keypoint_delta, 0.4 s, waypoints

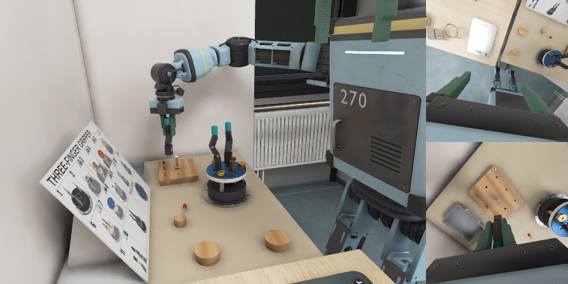R -170 293 961, 1 100 0, 96 -1 -29, 19. L 204 -7 450, 0 100 0, -29 0 96, 110. Base. Camera 473, -1 33 94, 100 4 0

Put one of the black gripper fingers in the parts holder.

R457525577517499489482500517 L501500500500499500500499500 B500499500
